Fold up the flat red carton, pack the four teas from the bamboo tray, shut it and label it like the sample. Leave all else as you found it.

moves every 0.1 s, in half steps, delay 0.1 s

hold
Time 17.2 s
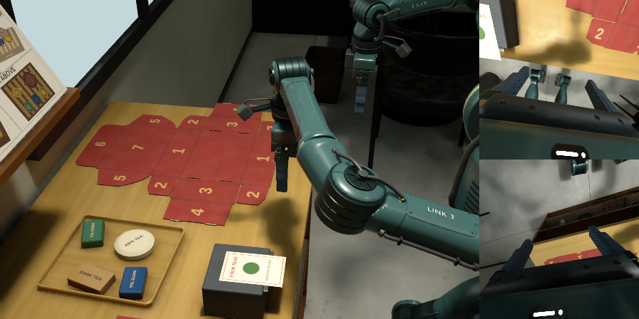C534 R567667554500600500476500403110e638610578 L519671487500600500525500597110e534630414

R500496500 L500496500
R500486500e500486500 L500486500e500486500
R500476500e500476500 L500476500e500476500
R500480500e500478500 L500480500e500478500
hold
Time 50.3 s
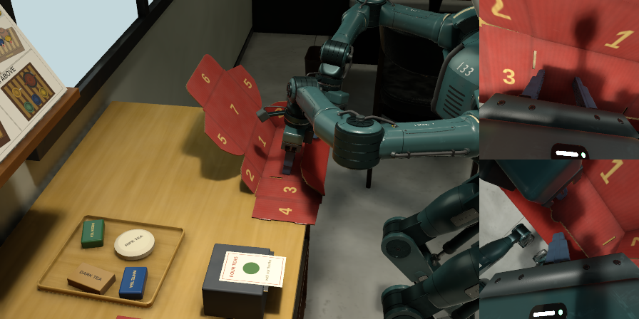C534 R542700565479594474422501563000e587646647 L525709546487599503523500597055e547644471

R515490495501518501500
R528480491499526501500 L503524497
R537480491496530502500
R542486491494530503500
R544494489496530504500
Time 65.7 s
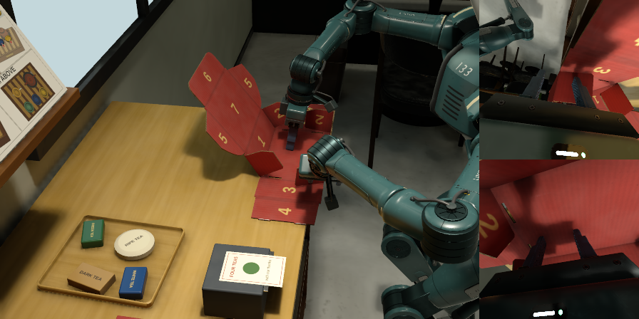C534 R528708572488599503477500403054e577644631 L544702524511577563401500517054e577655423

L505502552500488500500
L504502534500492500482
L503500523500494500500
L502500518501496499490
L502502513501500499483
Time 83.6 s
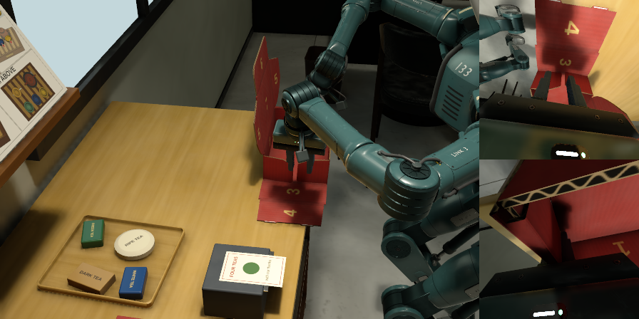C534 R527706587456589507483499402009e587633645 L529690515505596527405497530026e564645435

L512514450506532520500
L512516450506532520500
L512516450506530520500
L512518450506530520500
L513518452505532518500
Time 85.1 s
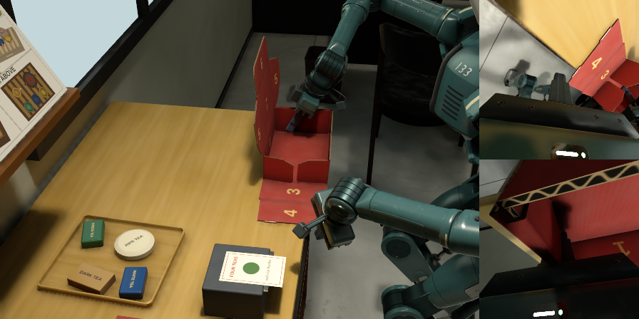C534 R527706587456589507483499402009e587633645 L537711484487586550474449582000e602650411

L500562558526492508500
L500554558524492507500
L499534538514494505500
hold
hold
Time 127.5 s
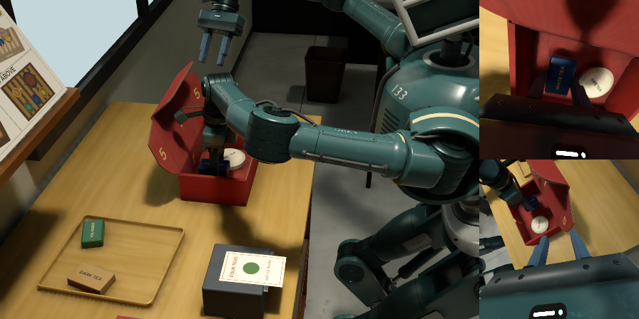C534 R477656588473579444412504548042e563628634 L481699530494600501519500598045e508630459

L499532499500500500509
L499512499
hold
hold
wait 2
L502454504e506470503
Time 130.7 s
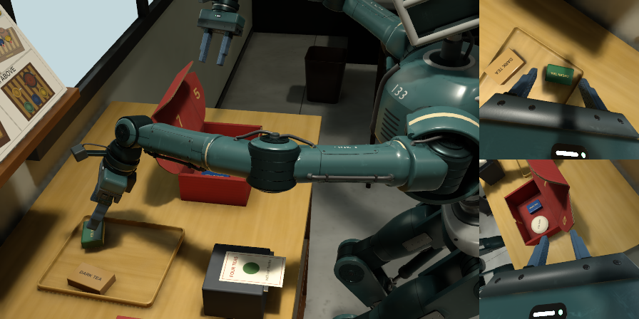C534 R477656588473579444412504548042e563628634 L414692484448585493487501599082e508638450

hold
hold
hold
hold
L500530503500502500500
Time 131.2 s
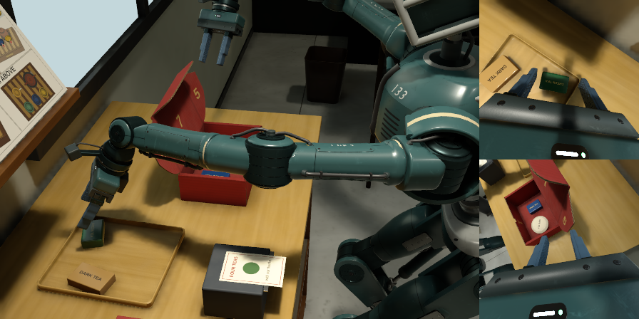C534 R477656588473579444412504548042e563628634 L412692485446584492486500599082e507639454

L500560503
L500560503500502500500
L501538501
L501526501
L500520500
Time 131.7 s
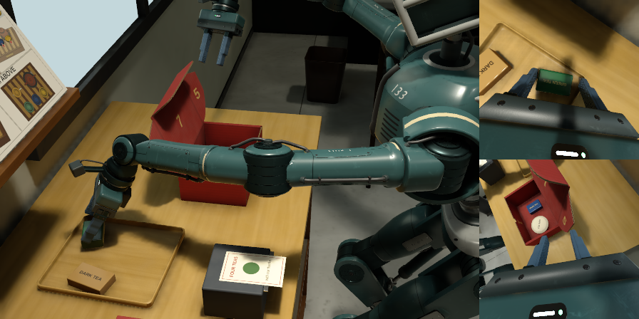C534 R477656588473579444412504548042e563628634 L412703486446584493488500599082e507645454

L500512500
L500502500
hold
L500498500500500500484
hold
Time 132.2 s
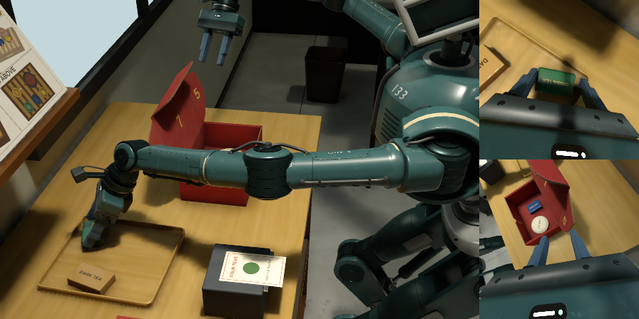C534 R477656588473579444412504548042e563628634 L412706486446584493488500599082e507646454

L500500500
hold
hold
hold
L500482500
L503458500
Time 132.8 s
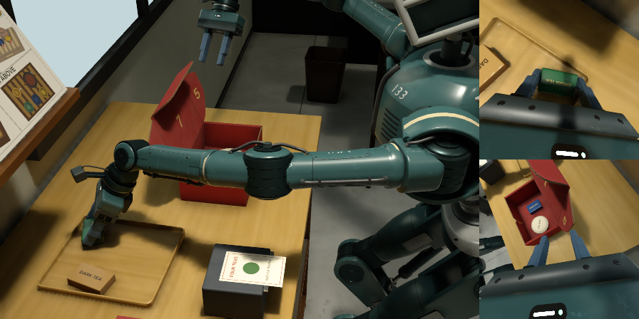C534 R477656588473579444412504548042e563628634 L412705486446584493488500599069e507646454

L514430497500502500500
L531416494500504500500
L558430489500506500500
L585456484501508499500e533446407
L599478478501510499500
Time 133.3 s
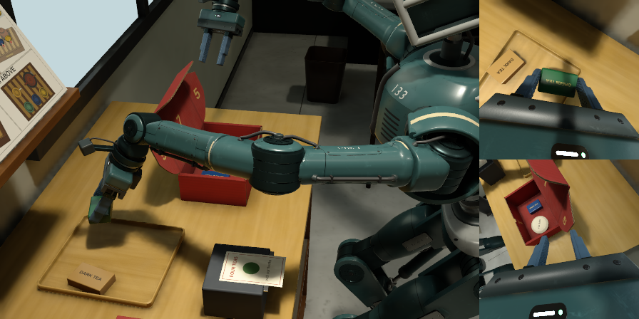C534 R477656588473579444412504548042e563628634 L421688484445584495491500600069e509635443

L604488478500512497500
L604492478499512499500
L604492478499510499500
L604492481501510499500
L604492481501510499500
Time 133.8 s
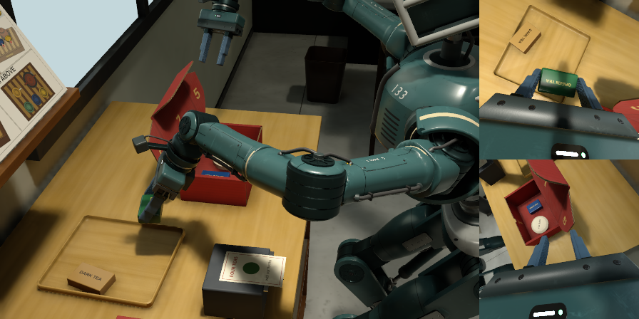C534 R477656588473579444412504548042e563628634 L449684478445584500502501600069e522628419

L604492486499510499500e551502441
L600492499499510499500e542496459
L583496535499512499500
L561498569501512499500
L536500595501510499500
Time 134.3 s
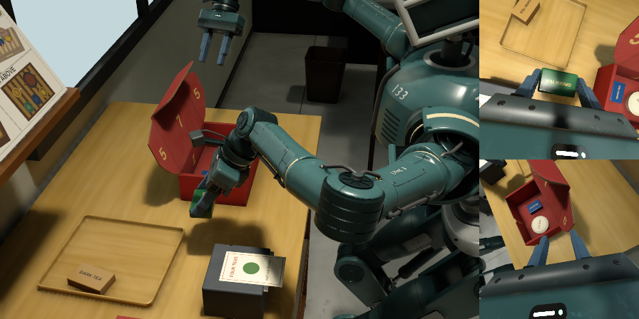C534 R477656588473579444412504548042e563628634 L475682481446584506512501599069e533628407

L518502606500510500500
L512502609500510500500e448470589
L511500607
L511500607
L511502607500502500500
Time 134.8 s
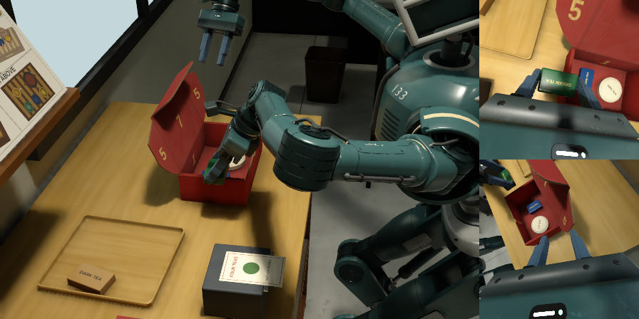C534 R477656588473579444412504548042e563628634 L480682509447584510519500598069e520621427

L512502606
L512500606
L511500607e488494605
L509500606
L511500604
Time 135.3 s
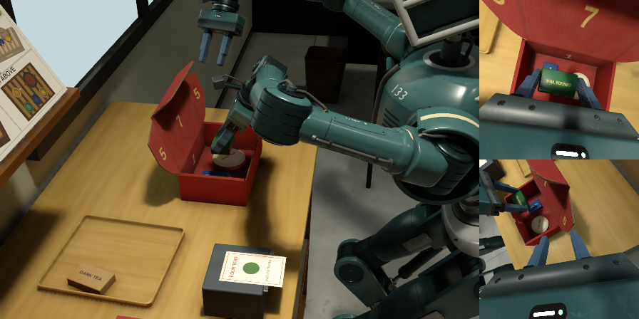C534 R477656588473579444412504548042e563628634 L483683538447584510519501598069e512619456

L512500597
L507500559
L502500518
hold
hold
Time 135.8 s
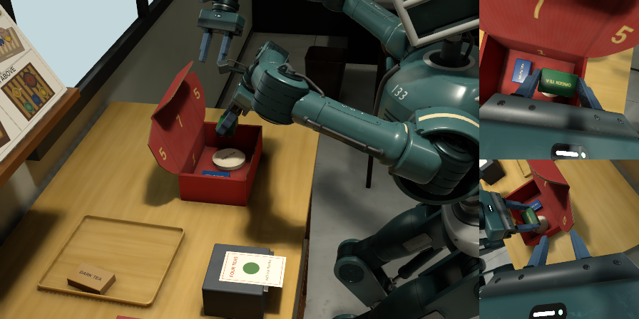C534 R477656588473579444412504548042e563629634 L485683555447584510519501598069e513620475

L500530500
L501562499
L501576499
L501570499
L500552500
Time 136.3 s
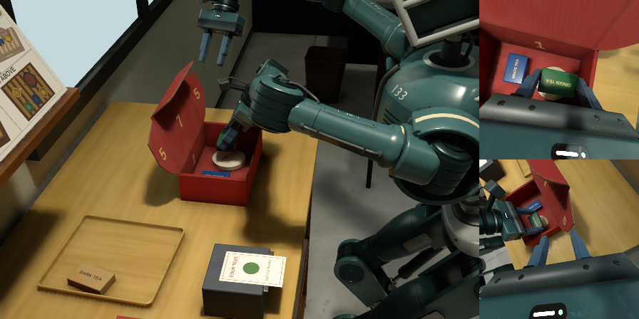C534 R477656588473579444412504548042e563629634 L485693554447584510519501598069e511626476

L500528500500500500510
L500512500500500500508
hold
hold
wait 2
L498456490
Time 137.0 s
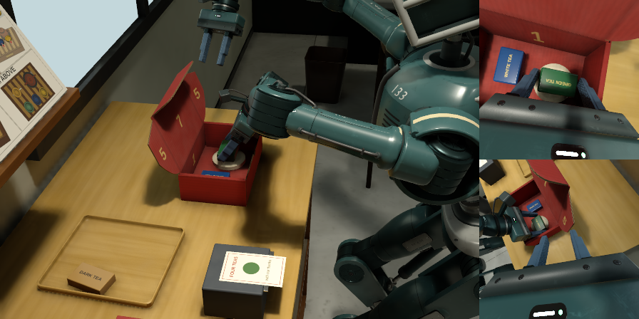C534 R477656588473579444412504548042e563629634 L485701554447584510520501598077e510630478

L497416477
L493422449
L490456418
L485480400
L484490396e508488397
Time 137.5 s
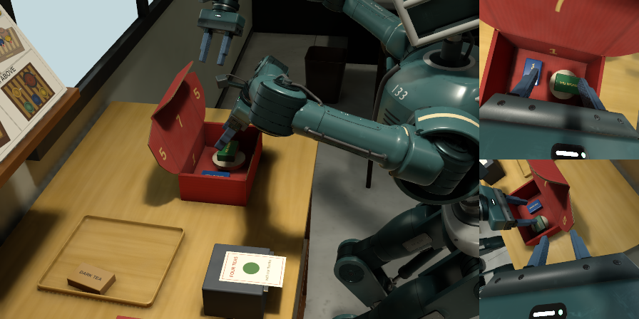C534 R477656588473579444412504548042e563629634 L484688546446584510520500598077e511621465

L485496394e515492395
L486496396e522498396
L486496396499496499500e526504403
L485496400500492500500e531506410
L485498408501480499500
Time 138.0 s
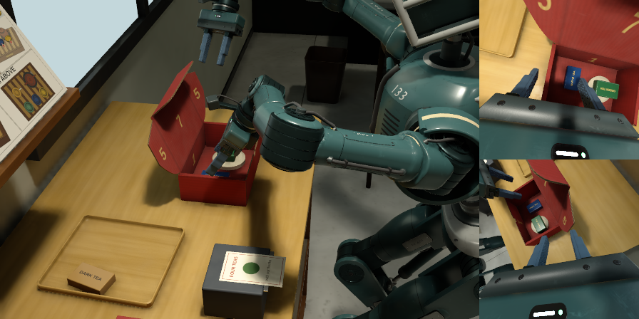C534 R477656588473579444412504548042e563629634 L480685518447584510520500598077e516620436

L481498416501468499529
L470502424501462499500
L459504430501462499500
L448508436501462499500
L441510443501462499500
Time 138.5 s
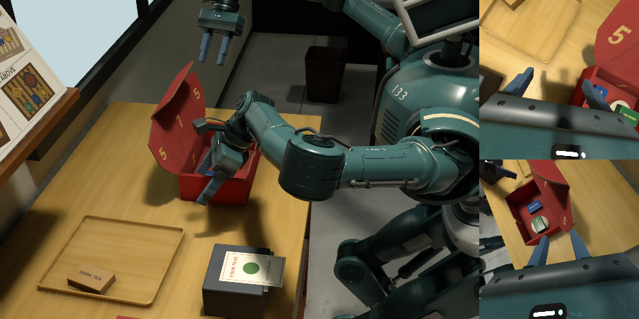C534 R477656588473579444412504548042e563629634 L472685493446584497491498600099e521623423

L438510446501462499500
L437510448503462500500e492502511
L438510449503464500500e489504514
L437508450503464500500
L437510448503462500500
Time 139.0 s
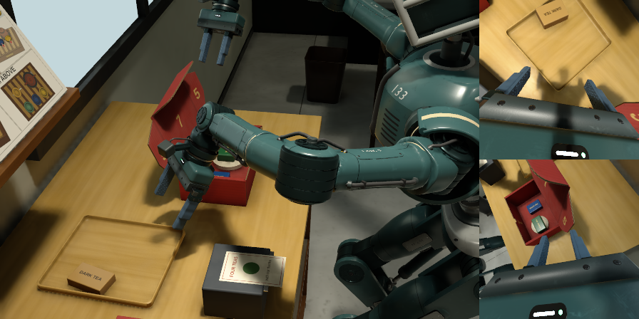C534 R477656588473579444412504548042e563628634 L455687478452585480457496590106e519625425

L438512449501464499500
L437510448501464499500
L437510448503464500500
L437510448503462500500
L438510449503464500500
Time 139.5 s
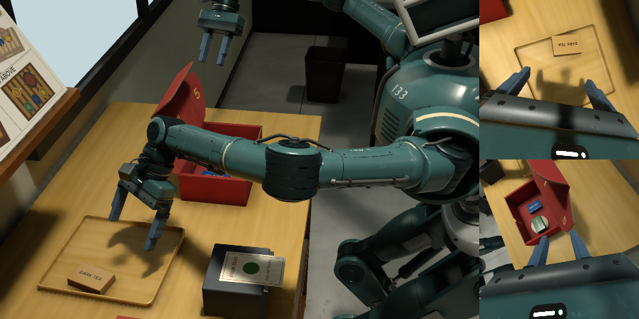C534 R477656588473579444412504548042e563628634 L437690464462587467428495570106e514630432

L442508456503468500500
L448506459501470499500
L461504468500476500500
L481502485
hold
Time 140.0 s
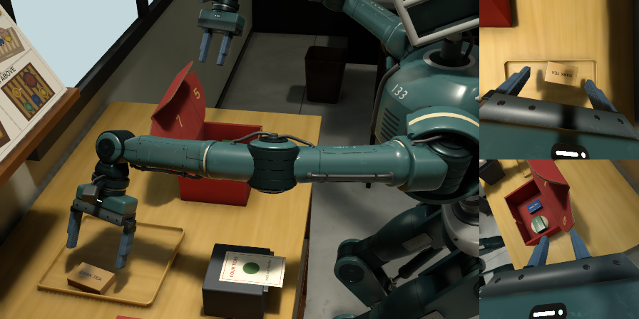C534 R477656588473579444412504548042e563628634 L423693452475588459411495545106e508638449

hold
L499500499
hold
hold
L497530500
L497558500
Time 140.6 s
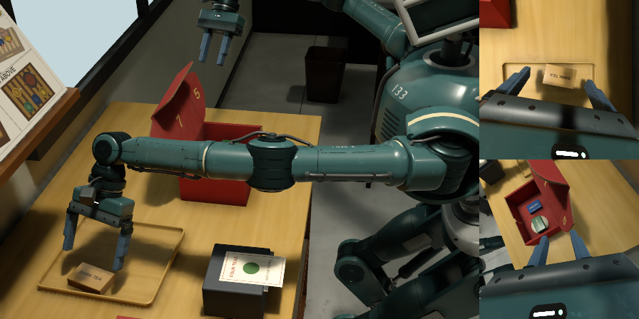C534 R477656588473579444412504548042e563628634 L422693451474587459411495545106e508639450

L497558500
L497538500
L499526501
L499518501
L499512501
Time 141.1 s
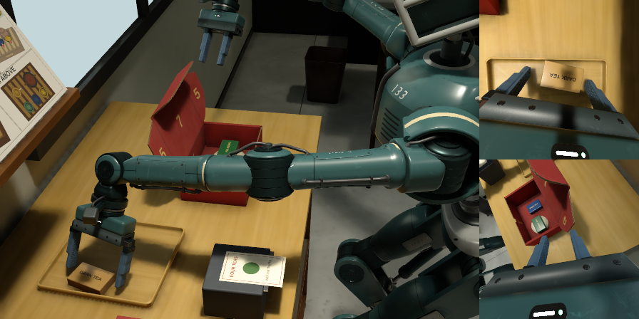C534 R477656588473579444412504548042e563628634 L422705451474587459411495544106e507645452

hold
hold
L501498499500500500469
hold
hold
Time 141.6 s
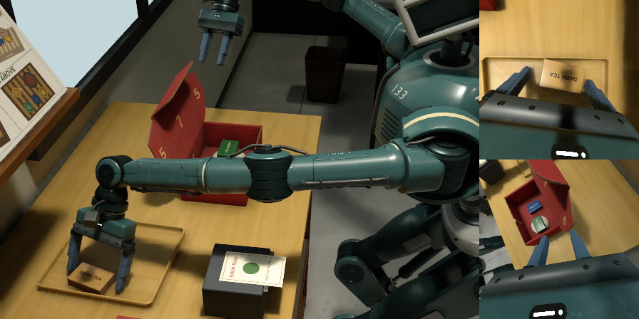C534 R477656588473579444412504548042e563628634 L422706451474587459411495545101e507646452

hold
hold
hold
hold
L500500500500500500494
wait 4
L500482500
